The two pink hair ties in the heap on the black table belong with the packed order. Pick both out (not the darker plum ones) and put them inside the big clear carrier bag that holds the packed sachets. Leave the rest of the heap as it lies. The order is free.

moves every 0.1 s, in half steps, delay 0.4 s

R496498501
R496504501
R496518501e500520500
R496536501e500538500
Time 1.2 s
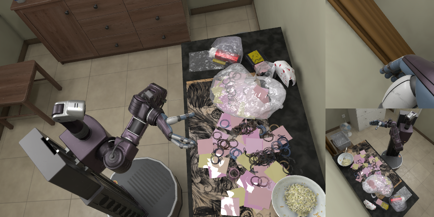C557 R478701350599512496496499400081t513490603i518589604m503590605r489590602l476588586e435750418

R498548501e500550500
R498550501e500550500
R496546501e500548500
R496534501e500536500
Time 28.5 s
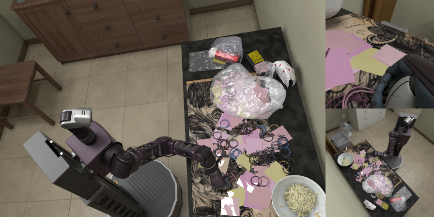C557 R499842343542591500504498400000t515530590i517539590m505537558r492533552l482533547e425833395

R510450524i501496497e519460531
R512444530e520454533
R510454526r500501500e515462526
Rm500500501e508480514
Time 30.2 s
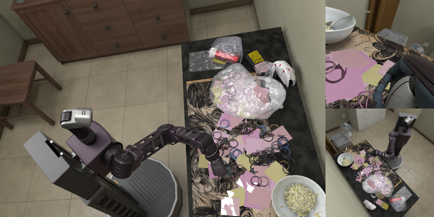C557 R504821353543590500508496400000t515530591i516539591m505538555r492535549l482534544e432819405

R535450561483464496500e509498494
R537454565483464496500t500505497i501495496e510498492
R537460565484464493500t500506497m500500499r500501499l500501499e513500490
R537464567484464493500t500507497i501493495e514500488
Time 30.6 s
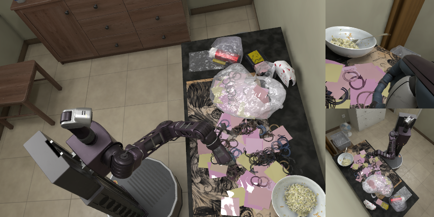C557 R512808365546589500533483407000t515530591i516539591m505538555r492535549l482534544e433816407

R540466568484464493500t500508496m500500498r500501498e519500484
R540468568485464495500t500509496i501492494e524498480
R541472570485464495500e526500474
R539474571484464493500e524494480
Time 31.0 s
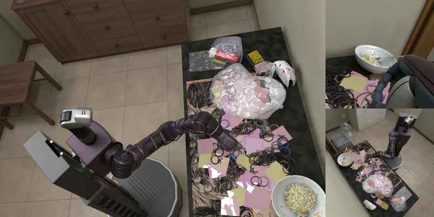C557 R520800379549587502554472421000t515531590i517539591m505538554r492536548l482535543e436816405

R542478572484464493500t500509495
R542480574484462493500
R542482574485462495500
R542484572485464495500e525480488
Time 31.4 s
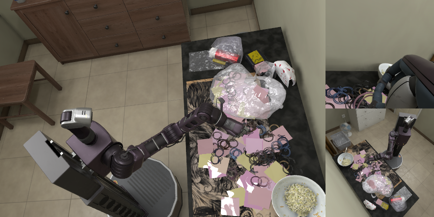C557 R527795391550586504568463437000t515531591i517539591m505538553r492536547l482535543e441815401

R542486572484464493500
R543490571484464493500
R542490574484462493500
R543492575485462495500e534464478
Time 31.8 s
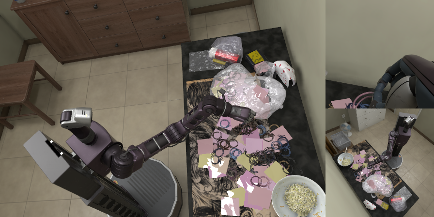C557 R536792406552585507580455461000t515531591i517539591m505538553r492536547l482535543e445810400

R543496575485464495500e536458477
R546500572485464495500
R543500571484464493500
R537500565487466494500
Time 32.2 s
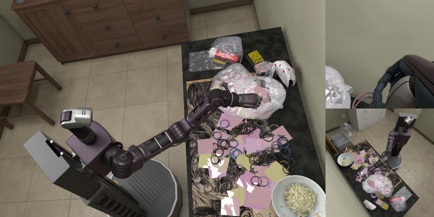C557 R545791421553584510585449487000t515531591i517539591m505538553r492536547l482535543e451804397

R522500543492478497500
R507498517499490498500
Rt500508496i501493494
Rt500505497i501495496
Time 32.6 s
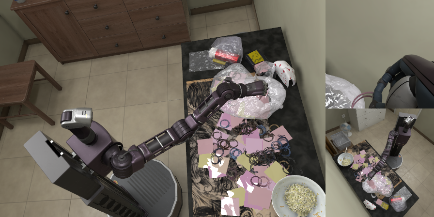C557 R553791435552584513583446513000t515531591i517539591m505538553r492536547l482535543e457792395

Rt500504498i501496497m500500501
Rr500500501
hold
R496496500m500500501l500499501
